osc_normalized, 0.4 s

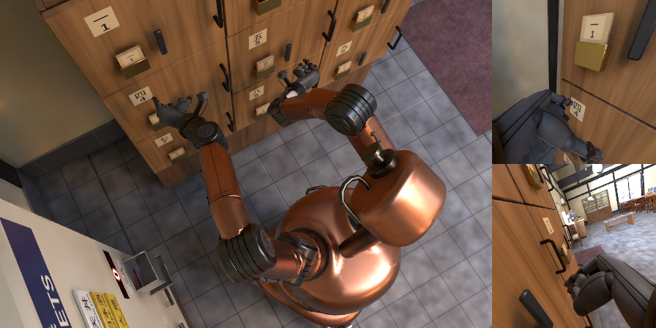R 539 -181 166, 88 -32 -35, -34 -94 0, 0, tips 18 37 67, 14 40 105, 5 37 62, -8 33 56. L 536 252 349, 74 -35 -57, -43 -90 0, 59, tips 13 10 103, 13 -87 105, 5 -37 62, -8 -34 55. Camera -31 324 1471, 27 -13 -95, -48 -88 -1

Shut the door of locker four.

done
